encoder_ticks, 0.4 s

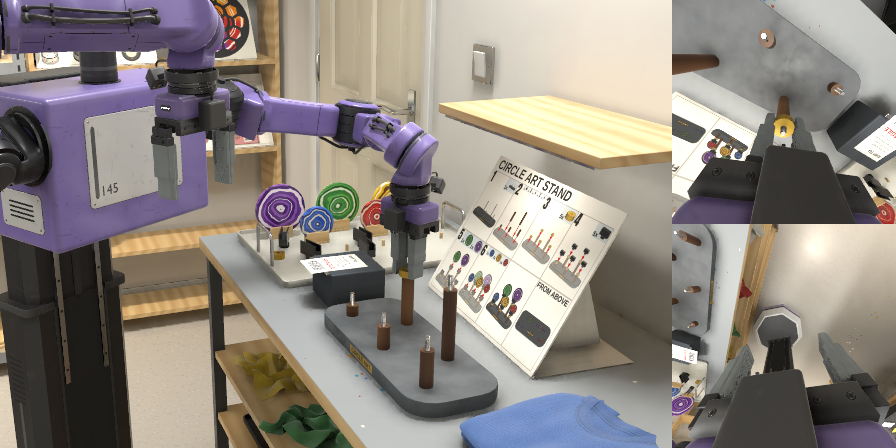R joints 146 39 62 111 98 106 -154, 404 -130 359, 0 0 -100, 0 -100 0, 94. L joints 69 61 109 107 -61 -115 -20, 489 278 131, 0 0 -100, -98 20 0, 27. Torso joints 744. Base. Camera 1250 -943 665, -57 76 -30, 80 60 0
3706,2493,2756,3308,3168,3256,300,94,2837,2747,3294,3263,1358,739,1823,27,744,0,0,2048

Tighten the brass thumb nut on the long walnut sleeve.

3705,2492,2756,3308,3168,3255,301,94,2801,2741,3335,3261,1356,716,1438,19,745,0,0,2048
